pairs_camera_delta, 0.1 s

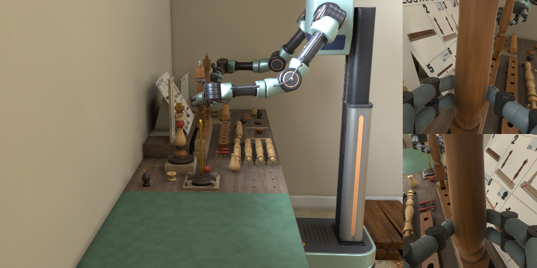R 35 -251 2540, -38 61 -70, -91 -11 40, 30, tips 0 -24 145, 12 23 146, -12 24 146. L -3 -148 2166, -23 10 97, 97 -10 24, 30, tips 0 25 145, 12 -22 146, -12 -24 146. Base. Camera 681, -1 -96 -26

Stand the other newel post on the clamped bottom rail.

R: position x=-9 y=+1 z=-2 rotation rx=-1.7 ry=+0.4 rz=+0.5 grip=-15 thumb thumb_x=+0 thumb_y=+25 thumb_z=-10 index index_x=+0 index_y=-21 index_z=-8 middle middle_x=+0 middle_y=-20 middle_z=-7 | L: position x=+0 y=-1 z=+0 rotation rx=+0.1 ry=-0.3 rz=+0.2 grip=-15 thumb thumb_x=+0 thumb_y=-24 thumb_z=-10 index index_x=+0 index_y=+18 index_z=-7 middle middle_x=+0 middle_y=+19 middle_z=-6 | base forward=+0 left=+0 turn_left=+0.0
